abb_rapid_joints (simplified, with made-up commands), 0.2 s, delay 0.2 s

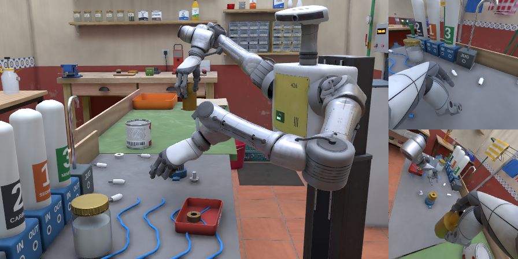R joints 125 93 -101 129 -78 55 -148, 444 -200 253, 0 0 -100, 87 49 0, 46, tips 14 20 134, 26 82 135, 7 82 135, -11 47 60. L joints 53 56 -44 116 -139 68 -76, 641 112 65, 25 -58 -78, -91 -41 1, 30, tips 13 -19 134, 16 -82 136, 7 -47 80, -11 -43 71. Torso joints 667. Base. Camera 900 1162 457, -32 -92 -23, -94 33 -1
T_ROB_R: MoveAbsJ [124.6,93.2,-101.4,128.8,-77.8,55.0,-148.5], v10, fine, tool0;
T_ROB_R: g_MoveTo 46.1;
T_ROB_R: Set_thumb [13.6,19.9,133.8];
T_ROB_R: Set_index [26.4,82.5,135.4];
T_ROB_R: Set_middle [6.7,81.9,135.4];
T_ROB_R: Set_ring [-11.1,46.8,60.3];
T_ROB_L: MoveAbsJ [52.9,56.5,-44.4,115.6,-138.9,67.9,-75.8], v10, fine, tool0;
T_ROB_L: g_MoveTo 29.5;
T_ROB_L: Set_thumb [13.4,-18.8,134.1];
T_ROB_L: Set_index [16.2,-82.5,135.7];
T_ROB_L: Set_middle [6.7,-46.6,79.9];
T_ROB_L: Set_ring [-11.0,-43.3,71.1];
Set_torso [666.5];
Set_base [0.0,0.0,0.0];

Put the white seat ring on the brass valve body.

T_ROB_R: MoveAbsJ [124.6,93.3,-101.3,128.8,-77.7,55.0,-148.6], v10, fine, tool0;
T_ROB_R: g_MoveTo 31.3;
T_ROB_R: Set_thumb [15.5,62.8,117.8];
T_ROB_R: Set_index [23.0,58.5,129.4];
T_ROB_R: Set_middle [6.5,60.7,128.4];
T_ROB_R: Set_ring [-11.1,46.9,60.3];
T_ROB_L: MoveAbsJ [58.3,43.8,-48.4,108.9,-142.8,68.7,-76.4], v300, fine, tool0;
T_ROB_L: g_MoveTo 29.7;
T_ROB_L: Set_thumb [13.1,-19.2,134.1];
T_ROB_L: Set_middle [6.7,-46.7,80.0];
T_ROB_L: Set_ring [-11.0,-43.2,71.1];
